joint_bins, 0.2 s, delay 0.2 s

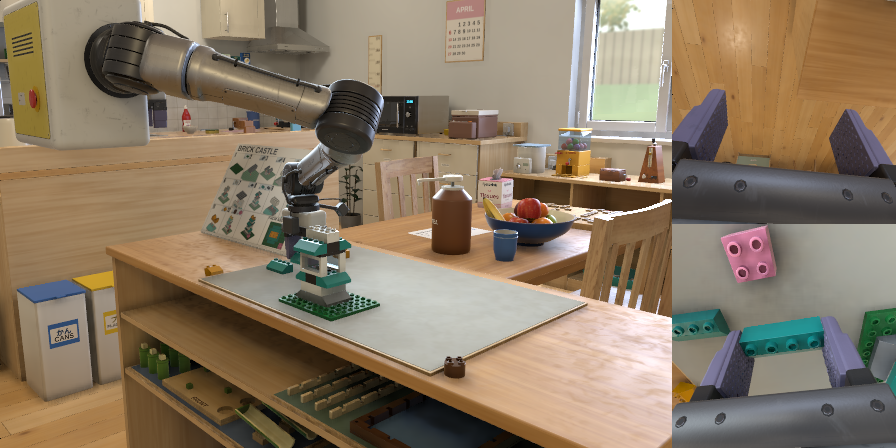R joints 71 46 -109 114 -117 67 71, 403 -202 63, 0 0 -100, 9 -100 0, 62. L joints -28 86 36 113 90 -98 21, 372 526 334, 0 0 -100, 0 -100 0, 94. Torso joints 578. Base. Camera -397 -1330 413, 61 77 -20, 78 -62 -1

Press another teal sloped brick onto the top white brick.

144 150 128 148 139 135 122 137 128 128 128 128 128 128 128 255 129 128 128 128
